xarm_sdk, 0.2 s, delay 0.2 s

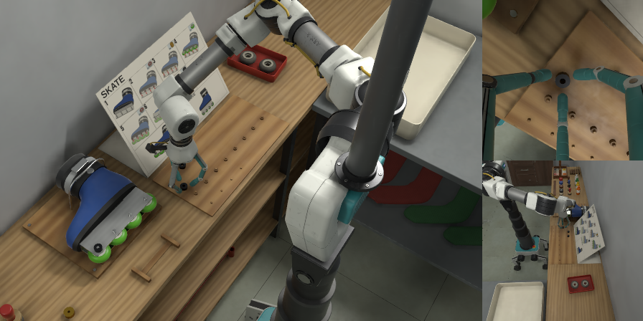R 466 -102 29, 0 0 -100, 15 -99 0, 34, tips 0 -24 200, 20 12 200, -20 12 200. Base. Camera -178 689 1487, 30 -52 -80, -84 -55 4
arm.set_servo_cartesian([465.8, -102.0, 28.9, 180.0, -0.2, 8.4])
arm.set_gripper_position(163)
arm.move_thumb(0.0, -23.6, 199.7)
arm.move_index(19.9, 11.6, 199.6)
arm.move_middle(-19.9, 11.6, 199.6)
base.move(0.0, 0.0, 0.0)

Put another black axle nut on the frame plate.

arm.set_servo_cartesian([465.8, -102.1, 21.3, 180.0, -0.1, 8.4])
arm.set_gripper_position(157)
arm.move_thumb(0.0, -22.1, 199.7)
arm.move_index(18.4, 10.6, 199.6)
arm.move_middle(-18.6, 10.6, 199.6)
